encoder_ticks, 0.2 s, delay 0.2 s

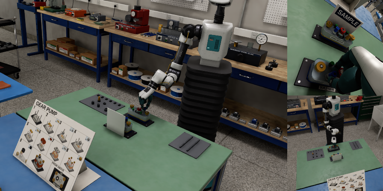R joints 6 11 101 -12 -77 39, 464 -348 90, 1 0 -100, 80 -61 1, 2, tips 16 35 124, 16 60 124, 7 45 63, -10 42 56, -22 42 51. Torso joints 451. Base. Camera 1978 -21 905, -88 -20 -43, -26 96 9
2120,2168,3192,1908,1174,2487,2,16,35,124,16,60,124,7,45,63,-10,42,56,-22,42,51,451,0,0,2048

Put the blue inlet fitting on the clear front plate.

2117,2168,3188,1908,1182,2490,0,17,45,120,17,50,121,6,45,63,-10,42,57,-22,42,51,451,0,0,2048
